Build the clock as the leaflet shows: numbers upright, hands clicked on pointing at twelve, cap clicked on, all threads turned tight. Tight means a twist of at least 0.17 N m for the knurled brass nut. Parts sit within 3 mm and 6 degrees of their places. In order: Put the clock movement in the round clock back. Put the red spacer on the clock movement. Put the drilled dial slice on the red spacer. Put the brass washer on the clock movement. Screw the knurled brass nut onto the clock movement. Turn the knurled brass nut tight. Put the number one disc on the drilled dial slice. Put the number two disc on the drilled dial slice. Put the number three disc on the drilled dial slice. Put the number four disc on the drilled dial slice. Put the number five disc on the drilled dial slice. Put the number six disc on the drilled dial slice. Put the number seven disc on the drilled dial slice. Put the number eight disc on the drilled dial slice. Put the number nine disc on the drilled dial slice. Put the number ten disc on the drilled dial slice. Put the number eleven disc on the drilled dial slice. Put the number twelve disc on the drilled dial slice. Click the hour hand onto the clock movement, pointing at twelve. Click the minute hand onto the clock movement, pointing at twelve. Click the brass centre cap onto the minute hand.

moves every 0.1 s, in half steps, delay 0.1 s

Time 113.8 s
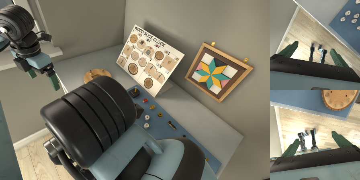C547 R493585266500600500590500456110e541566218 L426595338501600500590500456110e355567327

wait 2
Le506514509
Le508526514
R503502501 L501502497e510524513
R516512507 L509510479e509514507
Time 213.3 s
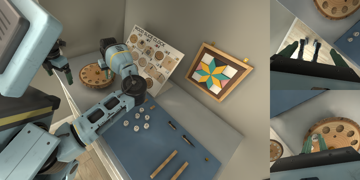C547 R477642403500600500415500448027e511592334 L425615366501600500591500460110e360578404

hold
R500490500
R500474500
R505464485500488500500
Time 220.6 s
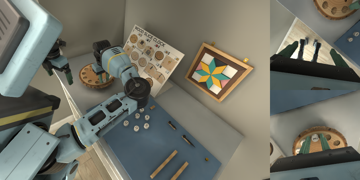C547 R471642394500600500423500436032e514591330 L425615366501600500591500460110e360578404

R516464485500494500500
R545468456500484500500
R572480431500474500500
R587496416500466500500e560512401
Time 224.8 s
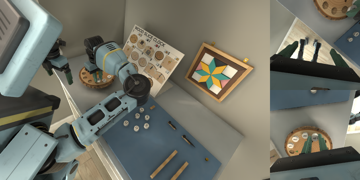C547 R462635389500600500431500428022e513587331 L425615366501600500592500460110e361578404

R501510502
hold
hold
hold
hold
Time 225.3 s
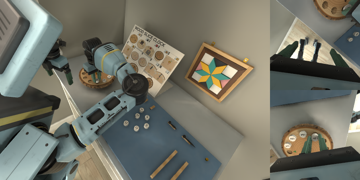C547 R461638390500600500431500428022e512588332 L425615366501600500591500460110e361578404

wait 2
R500504500
R500510500
R500512500
R500512500
R500512500
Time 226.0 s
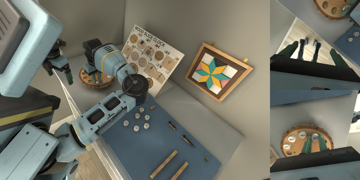C547 R461639390500600500431500428022e512589332 L425615366501600500591500460110e360578404

R500512500
hold
R500502500
hold
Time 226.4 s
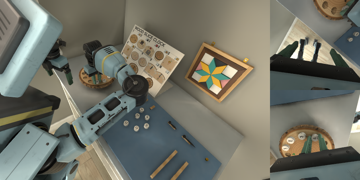C547 R461641390500600500431500428022e512590332 L425615366501600500591500460110e360578404

hold
R500502500500500500510
R500502500500500500509
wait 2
R500490500
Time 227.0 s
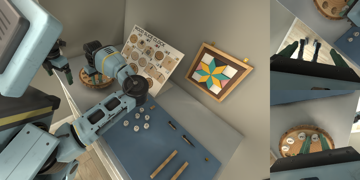C547 R461642390500600500431500428031e512590332 L425615366501600500591500460110e360578404

R500474500
R516464487500498500500
R545466461500494500503
R574478436500490500500
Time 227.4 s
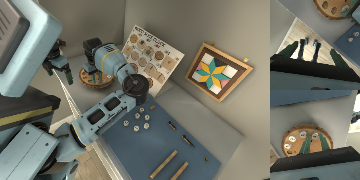C547 R462637389500600500431500428031e513588331 L425615366501600500591499460110e360578404

R590492423500488500500e559504406
R597502419498488501500
R596504417498486501500
R598506416500486500500
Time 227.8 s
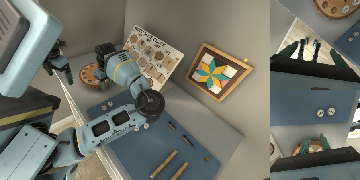C547 R480634374500600500437500422034e525590311 L425615366501600500591499460110e360578404

R598506416499486498500
R598506416497486499500e522522386
R597504419498486501500
R597504419500488500500
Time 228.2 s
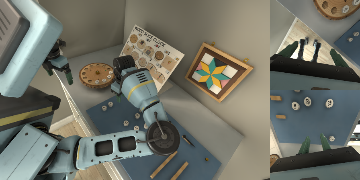C547 R502636355500600500446500416034e533596286 L425615366501600500591499460110e360578404

R596506417499488498500
R594508418497486499500
R593512420498486501500
R574524436500490500500
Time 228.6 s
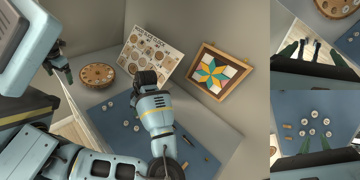C547 R525637335500600500456500410034e532603259 L425615366501600500591499460110e360578404

R544540463
R518540486499498498500
hold
R502504499
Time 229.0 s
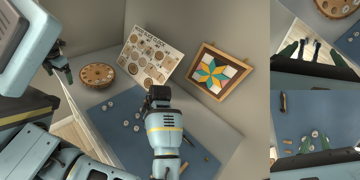C547 R534644328500600500459500409034e530606253 L425615366501600500591500460110e360578404

hold
R500500500
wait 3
R499512503
R497524503
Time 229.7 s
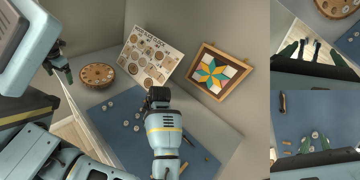C547 R534644328500600500459500409034e530606253 L425615366501600500591500460110e360578404

R498528501
R499524498
R500514500
R500504500500500500465
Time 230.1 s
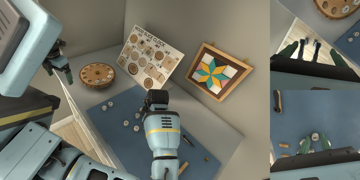C547 R533649328500600500459500409034e530606252 L425615366501600500591500460110e360578404

hold
hold
hold
R500496500
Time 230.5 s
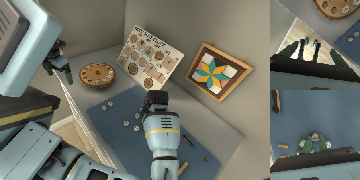C547 R533650328500600500459500409022e530606252 L425615366501600500591500460110e360578404

R500480500
R497460503
R477436518
R452424536500502500500
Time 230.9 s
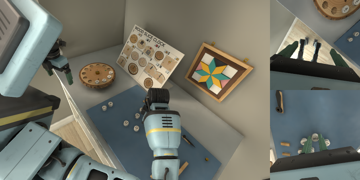C547 R533646329500600500459500409022e530606253 L425615366501600500591500460110e360578404

R422446559500504500500e516470573 Le500502500
R401478576498506501500e514466589
R393494583498508501500e510466601
R389500585501508502500e501468611
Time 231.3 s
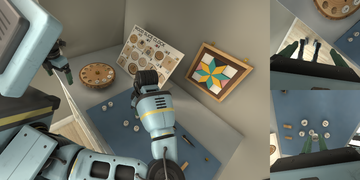C547 R518634340501600500456500410022e533600268 L425616366501600500591500460110e361578404

R389498583503508501500e494468610
R390498582501508502500e484468616
R391498584500506500500
R391500584500506500500
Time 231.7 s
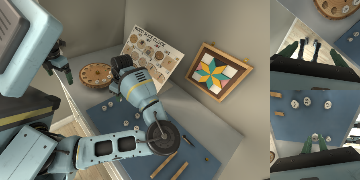C547 R494634358500600499451500413022e532593292 L425615366501600500591500460110e361578404

R390498582501506502500
R392498581503508501500e441476612
R391498584503508501500e430474607
R396498580502506499500
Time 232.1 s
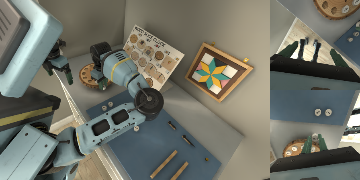C547 R470634376500600499446499416022e521588319 L425615366500600500591500460110e361578404

R414510566500506500500
R439522548
R469522525503502501500
R492516507
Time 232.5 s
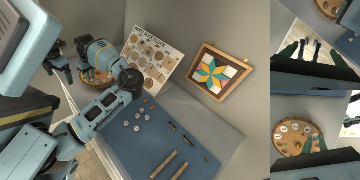C547 R451636390501600499443499418022e506586337 L425616366501600500591500460110e361578404

R503508501
hold
hold
hold
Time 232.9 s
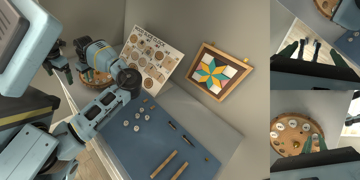C547 R450638391500600500443500418022e506587338 L425615366501600500591500460110e361578404

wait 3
R500504500
R500508500
R500512500
R500512500
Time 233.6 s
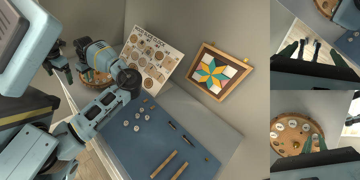C547 R450639391500600500443500418022e506588338 L425615366501600500591500460110e361578404

R500512500
R500512500
hold
hold
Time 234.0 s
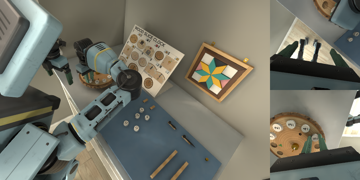C547 R450641391500600500443500418022e506589338 L425615366501600500591500460110e361578404

hold
R500502500500500500510
hold
hold
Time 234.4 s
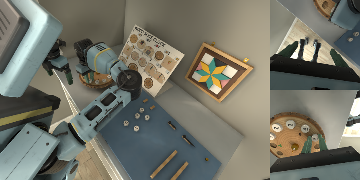C547 R450642391500600500443500418030e506589338 L425615366501600500591500460110e361578404

hold
R500496500
R500482500
R507466497
R539464480500504500500
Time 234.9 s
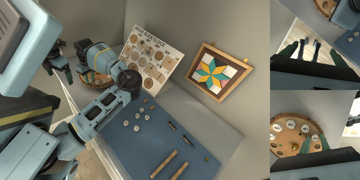C547 R450640391500600500443500418032e506589338 L425615366501600500591500460110e361578404

R577472461500510500500e551486439
R604486448500514500500
R616498441500516500500
R620504440498516501500
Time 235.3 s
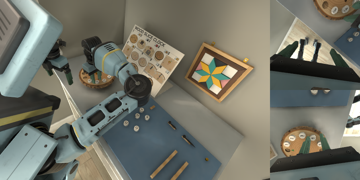C547 R465634384500600500438500422032e516587326 L425616366501600500591499460110e361578404

R622506439498516501500e556520396
R622506439500514500500e546518394
R619506438500514500500e535518398
R619506438500516500500
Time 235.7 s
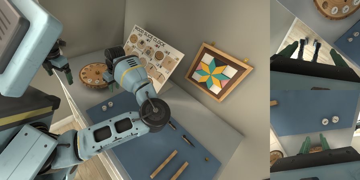C547 R491635371500600500429500430032e529591304 L425615366501600500591499460110e360578404

R620506440499516498500
R618510440499516498500
R610516446498514501500
R577534461498510501500
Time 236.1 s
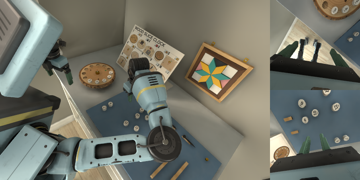C547 R517637357500600500421500439032e533597283 L425615366501600500591499460110e361578404

R539546480
R513534495499502498500
hold
hold
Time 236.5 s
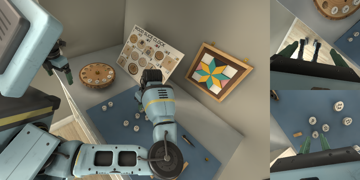C547 R528644352499600499418499442032e534601276 L425615366501600500591500460110e361578404

R500498500
hold
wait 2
R497512499
R497522499
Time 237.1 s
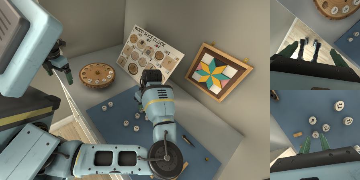C547 R528644352500600500418500443032e534601276 L425615366501600500591500460110e361578404

R497526499e502500495
R500524500
R500514500
R500506500500500500468
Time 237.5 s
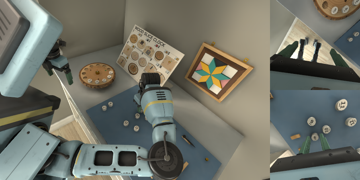C547 R528649352500600500418500443032e534601275 L425615366501600500591500460110e361578404

hold
hold
hold
R500496500
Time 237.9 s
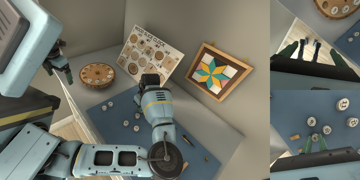C547 R528650352500600500418500443022e534602275 L425615366501600500591500460110e361578404

R500480500
R496460501500498500500
R477436511500486500500
R452424525500472500500
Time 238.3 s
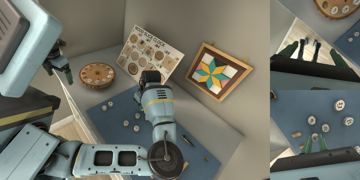C547 R527644352500600500419500441022e534601276 L425615366501600500591500460110e361578404

R420446542500456500500e494466561
R397480556500444500500
R387496562500438500500
R386498560500438500500
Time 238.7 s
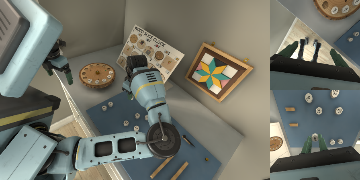C547 R509634362500600500445500417022e533595288 L425615366501600500592500460110e361578404

R386498560500438500500e473480595
R386498560501436502500e464478598
R384498561501436502500e457484599
R386496560501438502500e447486600
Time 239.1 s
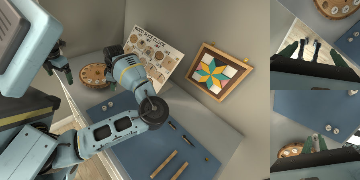C547 R484634375500600499490499401022e527591309 L425615366501600500592500460110e361578404

R388498559500438500500
R386498560502438499500
R386498560502438499500
R392500558501440502500e420496581
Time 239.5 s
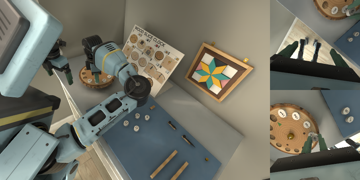C547 R459633388501600500536499407022e514588330 L425615366500600500591500460110e361578404

R413510547501452502500
R438520533502466499500
R468522517502482499500
R491518506501494502500
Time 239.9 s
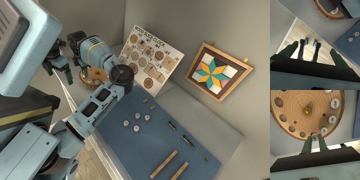C547 R442636397501600500564499423022e499589345 L425615366501600500591500460110e361578404

hold
hold
hold
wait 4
R501504502
